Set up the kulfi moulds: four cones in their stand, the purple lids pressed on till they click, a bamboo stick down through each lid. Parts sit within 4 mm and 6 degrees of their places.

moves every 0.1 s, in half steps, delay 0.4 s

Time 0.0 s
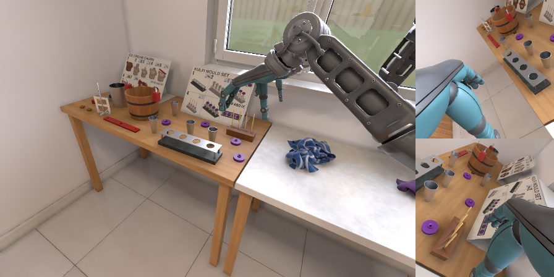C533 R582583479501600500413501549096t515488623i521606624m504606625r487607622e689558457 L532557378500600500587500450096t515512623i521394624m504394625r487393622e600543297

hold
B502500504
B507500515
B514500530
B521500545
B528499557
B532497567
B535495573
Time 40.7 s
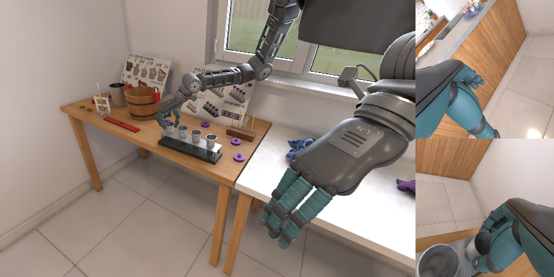C533 R465616456500600500404500474038t515519625i524571626m506572625r490542560e568553500 L539557297500600500589500545096t515512623i521394624m504394625r487393622e645543310

Rr500499505
Rr500500503
Rr500500502
hold
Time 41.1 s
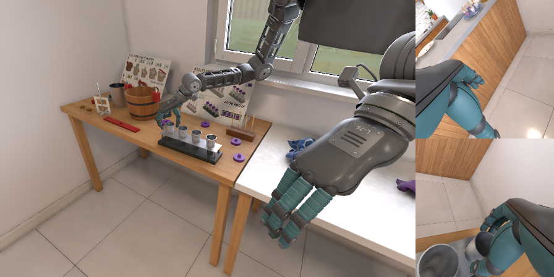C533 R465616456500600500404500474062t515508625i524585626m506584625r490541561e568553500 L539557297500600500589500545096t515512623i521394624m504394625r487393622e645543310

Rr500500501
R500494500
R502478501
R499464510500498500500
R491460533500488500500
R481470557500478500500
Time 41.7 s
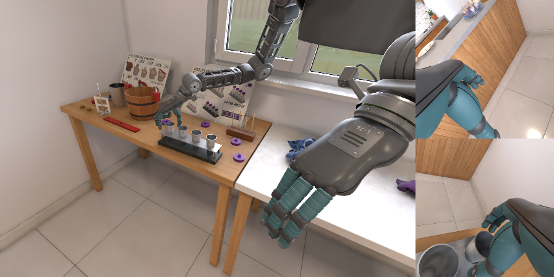C533 R465616456500600500404500474073t515503624i524591626m506590625r490540565e568553500 L539557297500600500589500545096t515512623i521394624m504394625r487393622e645543310

R475496580500472500500
R474524590500470500500e465450568
R474538597500468500500e459450558
R472540596500468500500e454454544
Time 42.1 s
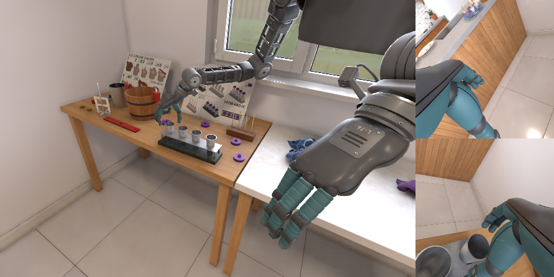C533 R464610458500600500404500471073t515503624i524591626m506590625r490540566e568551504 L539557297500600500589500545096t515512623i521394624m504394625r487393622e645543310

R470538597500470500500e451464526
R470540595500470500500e451480502
R473544592500468500500e448496480
R476546585500470500500e440506465
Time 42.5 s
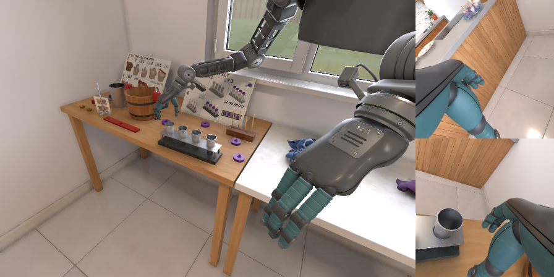C533 R459613476500600500413500451073t515503624i524591626m506590625r490540566e560541519 L539557297500600500589500545096t515512623i521394624m504394625r487393622e645543310

R480546565499476502500
R488540542499484502500
R496526520
hold
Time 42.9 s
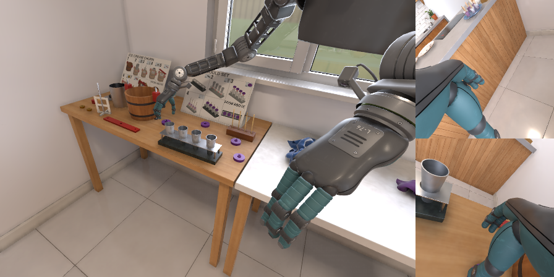C533 R453621497500600501426501433073t515503624i524591626m506590625r490540566e550537520 L539557297500600500589500545096t515512623i521394624m504394625r487393622e645543310

hold
hold
hold
R501518503501500498500t500502500i500499500m500498500
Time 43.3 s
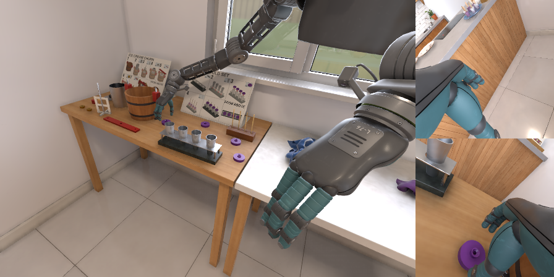C533 R450629506500600499434499425073t515503624i524591626m506590625r490540566e540538513 L539557297500600500589500545096t515512623i521394624m504394625r487393622e644543310

R501536503t500504500i500497500m500496500
R500542500t500504500
R501538498i500497500
R500524500t500510500i500496500m500495500r500500499
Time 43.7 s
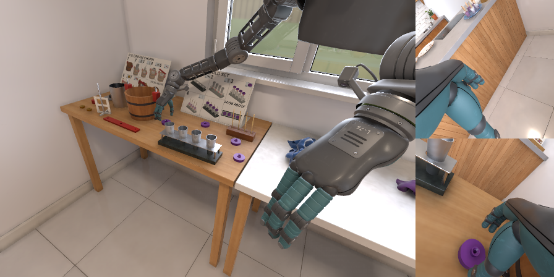C533 R450629506500600500434500425073t515503624i524591626m506590625r490540566e540538513 L539557297500600500589500545096t515512623i521394624m504394625r487393622e645543310

Rt500501500i500499500m500499500r500499500
Rm500501500r500500501
Rt500496500r500500501
Rt500497500
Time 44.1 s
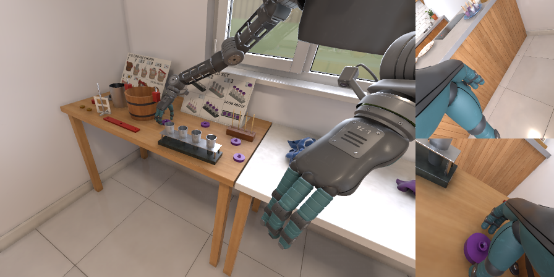C533 R450637507500600500434500425066t515507624i524588626m506587625r490540566e534538506 L539557297500600500589500545096t515512623i521394624m504394625r487393622e645543310

hold
Rt500504500i500491500m500495500
hold
Ri500496500m500495500
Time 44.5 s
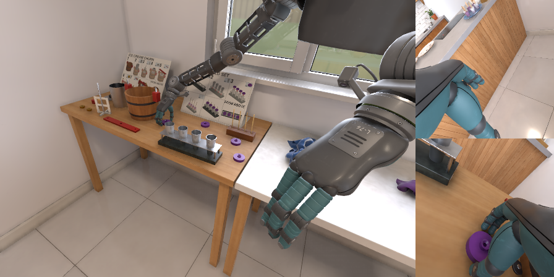C533 R450638507500600500434500425064t515508625i524586626m506586625r490540566e532538505 L539557297500600500589500545096t515512623i521394624m504394625r487393622e645543310

Rt500504500i500497500m500495500
Rt500504500m500495500
Rt500504500
R500500500t500501500m500499500
Rt501514498i499492498m500494498r500500498
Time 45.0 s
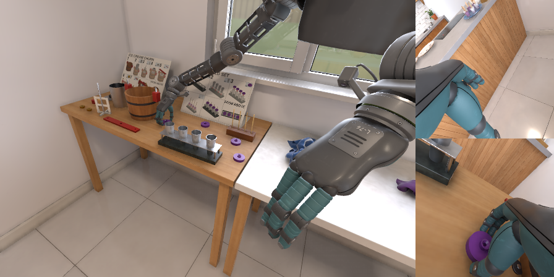C533 R450638507500600500434500425055t515511625i524579626m506582625r490540566e532538505 L539557297500600500589500545096t515512623i521394624m504394625r487393622e645543310

Rt502528494i499485497m500488496r500500497
Rt503533492i499483497m500485496r500500497
Rt502526494i499486497m500489497r500500497
Rt501521496i499487498m500490498r500500497
Rt501515498i499490499m499493499r500500497
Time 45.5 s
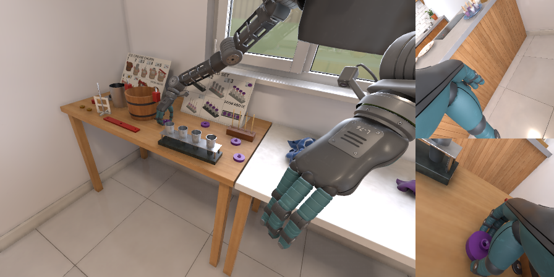C533 R450638507501600500434501425048t515514624i524577626m506577625r490540566e532538505 L539557297500600500589500545096t515512623i521394624m504394625r487393622e645543310

Rt501511498i499493499m499495499r500500497
Rt501508499i499494499m500496499r500501497
Rt501506500i499495500m500497500
Rt501505500i499496500m500498500
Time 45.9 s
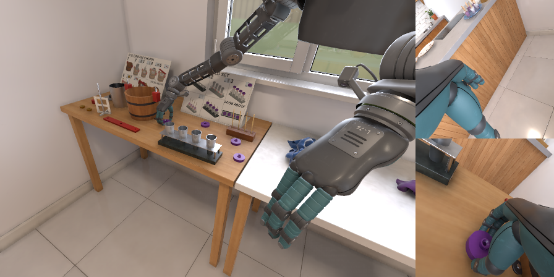C533 R450638507500600500434500425045t515516624i524576625m507576625r490540562e532538505 L539557297500600500589500545096t515512623i521394624m504394625r487393622e645543310

R499488502500502500500t501504500i499497500m500499500r500501500
R500466500500504500500r500500502
R504444493500510500500t500503500i500498500r500500503
R510430476500516500500t500504500
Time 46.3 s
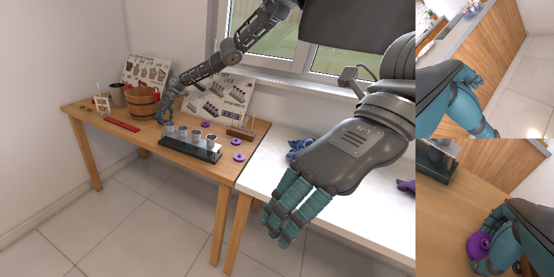C533 R450638507500600500434500425047t515514624i524576625m506576625r490541558e532538505 L539557297500600500589500545096t515512623i521394624m504394625r487393622e645543310

R514426458500522500500t500505500
R517432436500526500500t500507499i500496499
R522440417497528501500m500498499r500500499
R528450404497528501500
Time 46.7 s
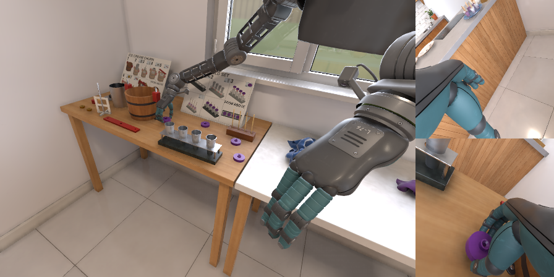C533 R451631507501600500432501427048t515513624i524576626m506576625r490541560e540539511 L539557297500600500589500545096t515512623i521394624m504394625r487393622e644543310

R529458400498528499500t501506500m500497500
R527460399498528499500t501509500i499495500r500500499
R527460401498528499500t501511499i499494499m500496499r500501498
R527462406498528499500t501510499m500496499r500501497
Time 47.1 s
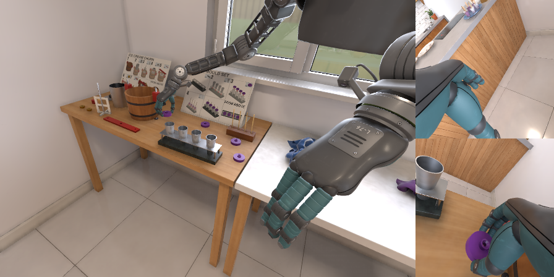C533 R453619497500600502422501438048t515514624i524576626m506576625r490541561e553535523 L539557297500600500589500545096t515512623i521394624m504394625r487393622e645543310

R526462410499528502500t501507499i499495499m500497499
R522466423499524502500t501506500i500496500m500498500r500500499
R516474440500518500500t501505500i500497500m500499500r500499502
R508488469
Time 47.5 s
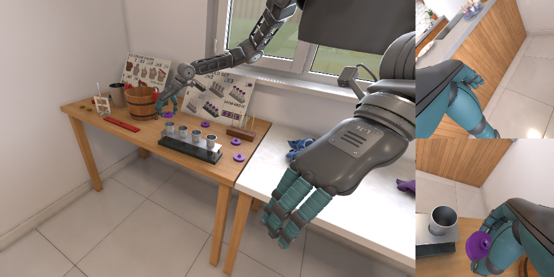C533 R460609474500600500410501456047t515514625i524576626m506576625r490542559e561539521 L539557297501600500589500545096t515512623i521394624m504394625r487393622e644543310

Rr500499502
Rt500504499r500500502
hold
R498504499r500500502
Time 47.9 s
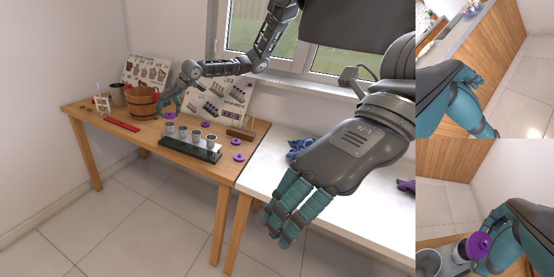C533 R465602457500600500404500472048t515514625i524576626m506576625r490542558e566548510 L539557297501600500589500545096t515512623i521394624m504394625r487393622e644543310

R496522499t500506500r500500501
R494538498t500508499i499496499m500497499r500500499
R496542499
R498536499r500500498
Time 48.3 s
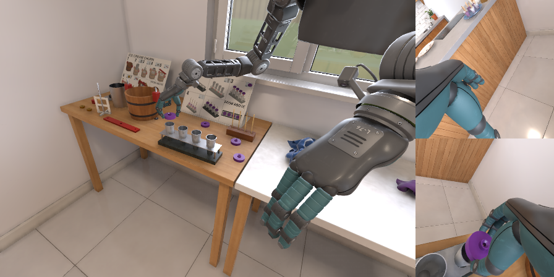C533 R465602456500600500404500473048t515513624i524576626m506576625r490541560e566549509 L539557297500600500589500545096t515512623i521394624m504394625r487393622e644543310

R500528500t501507500i500495500
R500520500t501509500r500501498
R500510500i499494499m500496499
Rt501508499i499495499m500497499r500501498
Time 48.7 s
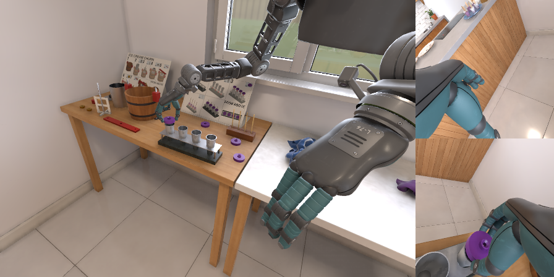C533 R464608456500600500404500473047t515514624i524576625m506576625r490541560e565550507 L539557297500600500589500545096t515512623i521394624m504394625r487393622e645543310

Rt500506499i499496499
Rm500499500r500500501
R500502500t501512499i499494499m500496499r500499502
R504508501500502500500t502528494i499486497m500488497
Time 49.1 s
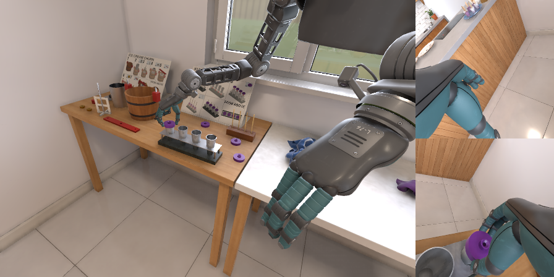C533 R464613456500600500404500473047t515514625i524576626m506576625r490542558e566550506 L539557297500600500589500545096t515512623i521394624m504394625r487393622e645543310

R506514502t504544485i498477494m499480493
R508518503t505550481i498474493m499477492r500501499
R509522503t506550480i497473492m499476491r500501498
hold
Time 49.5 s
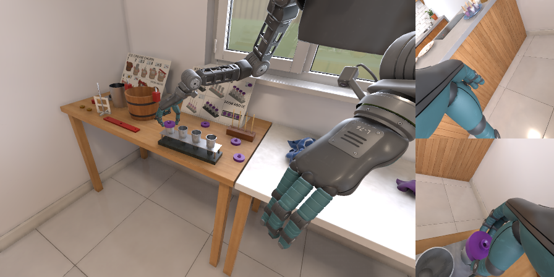C533 R464613456500600500404500473047t515514624i523576625m506576625r490542558e566550506 L539557297500600500589500545096t515512623i521394624m504394625r487393622e645543310

Rr500501498
hold
hold
R504506501t503536489i498480496m500483495
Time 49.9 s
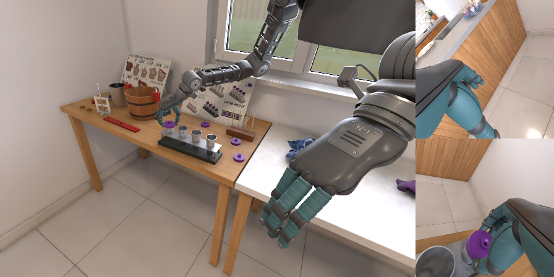C533 R464614456499600500403499474044t515516624i524575625m506575624r490542558e567551506 L538557297500600500589500545096t515512623i521394624m504394625r487393622e645543310

R498496499t501511498i500494499m500495499
R498496499t500499500i500501500m500501500
R498496499t500497500i500503500m500503500
Rt500495500i500505500m500505500r500499501
R498496499t500492500i500510500m500510500r500498504
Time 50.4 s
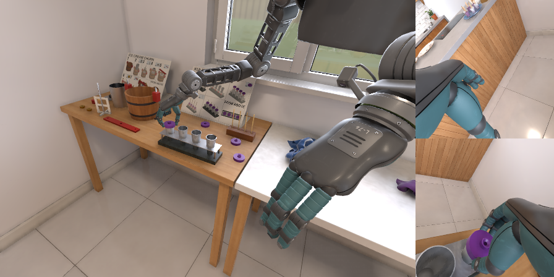C533 R465613456500600500403500474044t515516624i524576625m505575624r490543556e566551506 L539558297500600500589500545096t515512623i521394624m504394625r487393622e645543310

R500484500t500495500i500506500m501507500r500499505
R500470500t500499500i500502500m501503500r500499505
R499458502t501502500r500499505
R500454500r500499504
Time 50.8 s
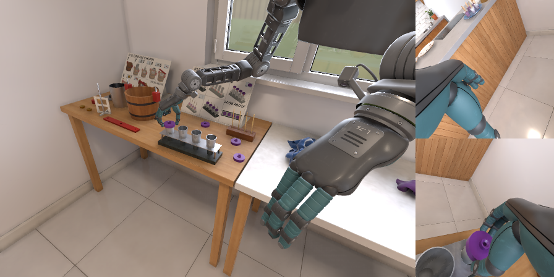C533 R464613456500600500403500474051t515512624i524579625m505578625r490543556e566551506 L539557297500600500589500545096t515512623i521394624m504394625r487393622e644543310

R502470501t500502500i500499500r500499503
hold
R500500500
Rr500500501
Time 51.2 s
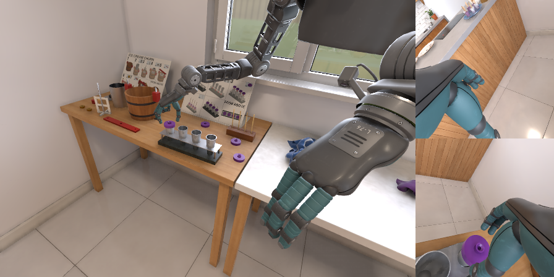C533 R464607456500600500403500474061t515508624i524584625m506584625r490541563e566550507 L539557297500600500589500545096t515512623i521394624m504394625r487393622e644543310

hold
Re513512481
Re522522461
Re525526451
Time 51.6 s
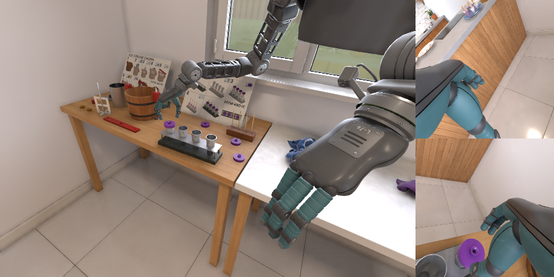C533 R464603456500600500403500474059t515510624i524584625m506584625r490540565e566549508 L539557297501600500589500545096t515512623i521394624m504394625r487393622e645543310

R500500500e522522453
Re515514467
hold
hold
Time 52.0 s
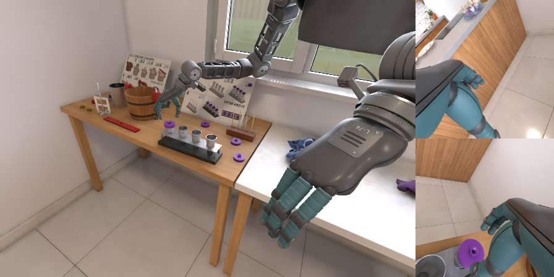C533 R464603456500600500403500474059t515510624i524584625m506584625r490540566e568552504 L539557297500600500589500545096t515512623i521394624m504394625r487393622e644543310

R499484502
R500464500
R500440500
R502424501
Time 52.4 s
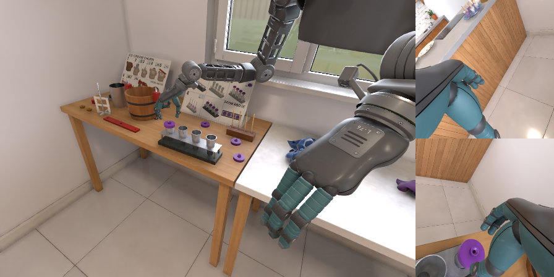C533 R464603456500600500403500474059t515510624i524584625m506584625r490540566e571555497 L539557297500600500589500545096t515512623i521394624m504394625r487393622e645543310

R500424500
R500436500
R500462500
hold
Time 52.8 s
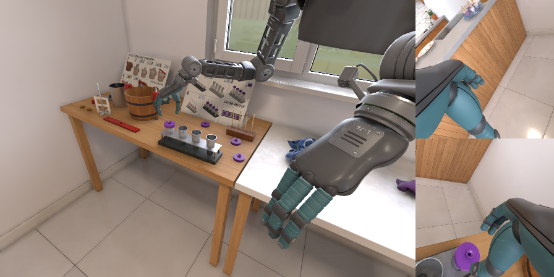C533 R464597456500600500403500474059t515510624i524584625m506584625r490540566e570554499 L539557297500600500589500545096t515512623i521394624m504394625r487393622e645543310

hold
hold
B498503498
B493511491
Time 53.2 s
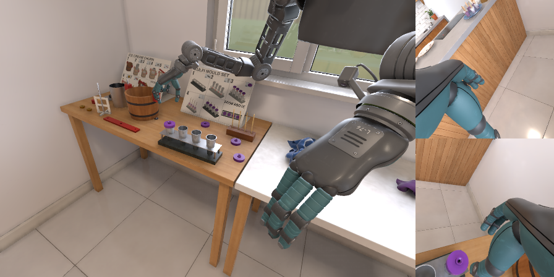C533 R464584456500600500403500474059t515510624i524584625m506584625r490540566e567553500 L539557297500600500589500545096t515512623i521394624m504394625r487393622e645543310

B485523482
B477535472
B470544465
B464549460
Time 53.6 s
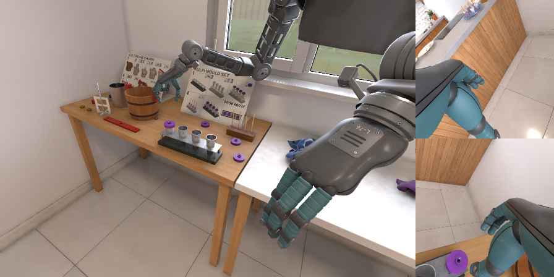C533 R464583456500600500403500474059t515510624i524584625m506584625r490540566e568553500 L539557297500600500589500545096t515512623i521394624m504394625r487393622e645543310

B461550458
B461549459
B462544462
B466536467
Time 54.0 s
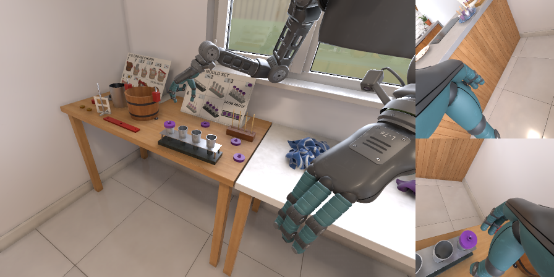C533 R481583459500600500402500481059t515510624i524584625m506584625r490540566e587553495 L543557295501600500592499539096t515512623i521394624m504394625r487393622e650543300

B474526475
B484516484
hold
hold
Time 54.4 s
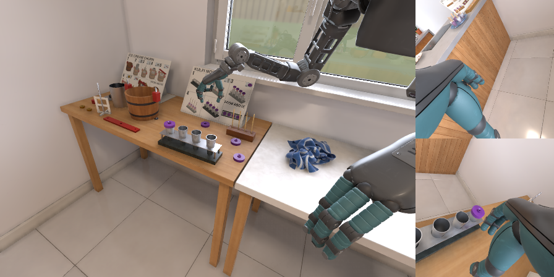C533 R514584463500600500400500494059t515510624i524584625m506584625r490540566e620553487 L554557292501600500596499527096t515512623i521394624m504394625r487393622e659543285

hold
hold
hold
hold
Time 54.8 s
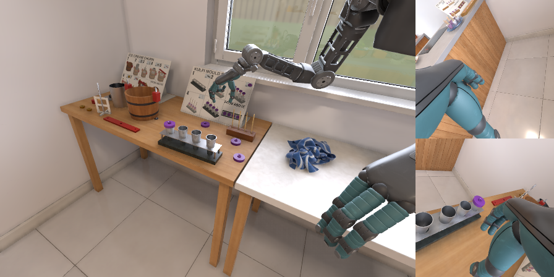C533 R524584464500600500400500498059t515510624i524584625m506584625r490540566e635553482 L558557292501600500597499523096t515512623i521394624m504394625r487393622e663543279

hold
R493520521500502500500t500493500i500507500m500506500
R484544543500504500500
R476562566500506500500
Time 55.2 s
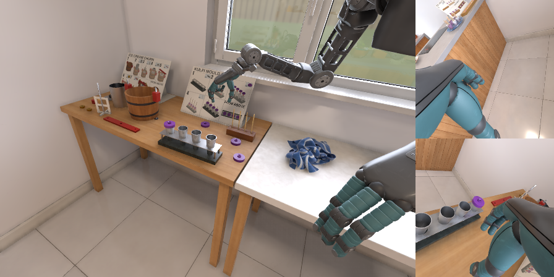C533 R523584464500600500400500498059t515510624i524584625m506584625r490540566e634553483 L557557292500600500597500523096t515512623i521394624m504394625r487393622e663543280

R471572575500508500500
R470576578500508500500
R469578580500508500500
R470578578500508500500
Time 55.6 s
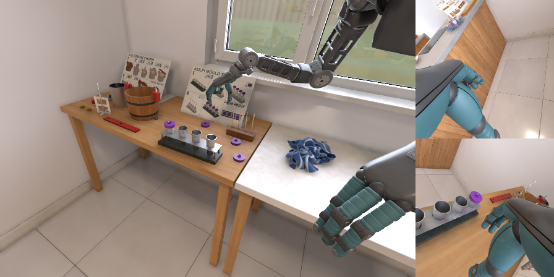C533 R521589470500600500400500500070t515504624i524590625m506589625r490540566e634553483 L557557292500600500597500523096t515512623i521394624m504394625r487393622e663543279

R470578578501508503500
R470578577501508503500
R473580573500508500500
R478572558500506500500
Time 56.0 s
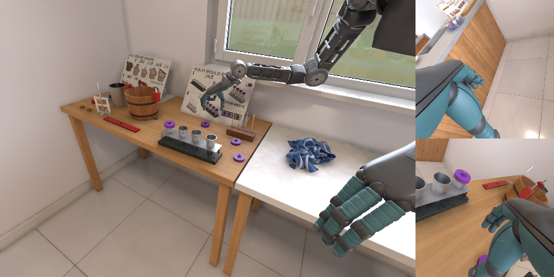C533 R515605487501600499400501506072t515503624i524590625m506590625r490540566e629552485 L557557292500600500597500523096t515512623i521394624m504394625r487393622e663543279

R485560539502506501500
R494536519
R498514506
hold
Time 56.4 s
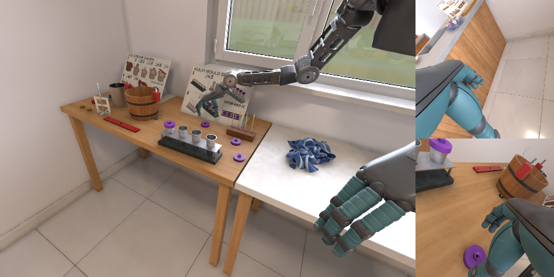C533 R510620501500600500401500510072t515503624i524590625m506590625r490540566e620550487 L557557292500600500597500523096t515512623i521394624m504394625r487393622e663543279

hold
hold
hold
R500520500t501506500i500498500m500498500
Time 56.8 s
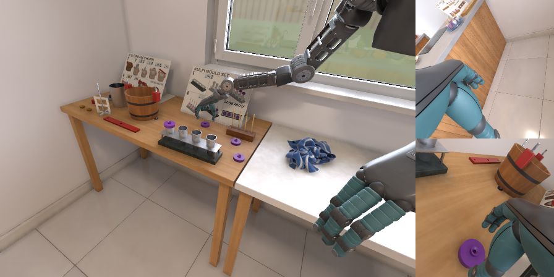C533 R508628506500600500401500513072t515503624i524590625m506590625r490540566e614549486 L557557292500600500597500523096t515512623i521394624m504394625r487393622e663543279

R497540501498498499500t501521499i499491500m500491499r500500498
R498548499t501508500i500496500m500496500r500500499
R499542502t500497500r500500501
R502526501m500502501r500500501
R501510498
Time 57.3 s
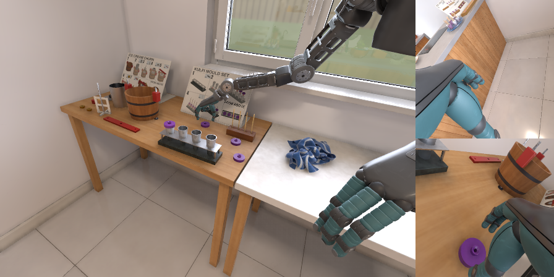C533 R508631506500600500401500513068t515506624i524589625m506589625r490540566e613549486 L557557293500600500597500523096t515512623i521394624m504394625r487393622e663543279

hold
R500500500
Rt500506500i500495500m500495500
hold
